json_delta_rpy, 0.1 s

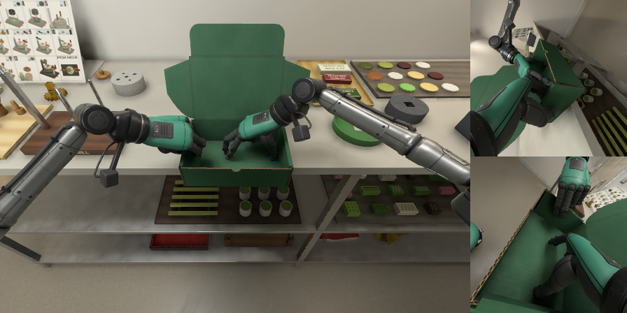R 531 -42 864, 2 2 -100, 12 99 2, 96, tips 15 -11 122, 24 106 124, 6 112 124, -10 40 66, -21 39 60. L 516 116 898, 48 -11 -87, 1 99 -12, 13, tips 16 -35 123, 24 -65 125, 6 -63 125, -10 -43 57, -22 -42 52. Base. Head 0 41. Camera 129 0 1304, 67 0 -74, 0 -100 0

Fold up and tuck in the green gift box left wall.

{"left": {"position": {"x": 0.1, "y": 0.7, "z": 0.5}, "grip": 0.00}}
